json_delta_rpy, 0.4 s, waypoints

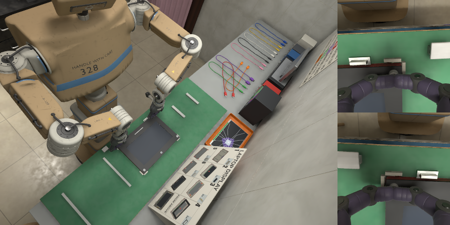R 340 -120 26, 1 0 -100, -1 100 0, 0, tips 0 -6 127, 0 4 128. L 341 134 25, 0 0 -100, 0 100 0, 0, tips 0 6 127, 0 -4 128. Base. Camera 602 -348 1012, -19 48 -85, 73 65 21

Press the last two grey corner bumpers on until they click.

{"right": {"position": {"x": -11.3, "y": -19.1, "z": 18.0}, "rotation": {"roll": -0.1, "pitch": 0.1, "yaw": -0.1}, "grip": 0.30, "thumb": {"thumb_x": 0.0, "thumb_y": -20.3, "thumb_z": 3.3}, "index": {"index_x": 0.0, "index_y": 22.9, "index_z": 2.3}}, "left": {"position": {"x": -10.2, "y": 18.8, "z": 18.7}, "rotation": {"roll": 0.0, "pitch": 0.1, "yaw": 0.1}, "grip": 0.30, "thumb": {"thumb_x": 0.0, "thumb_y": 20.4, "thumb_z": 3.2}, "index": {"index_x": 0.0, "index_y": -22.8, "index_z": 3.2}}, "base": {"forward": 0.0, "left": 0.1, "turn_left": 0.0}}
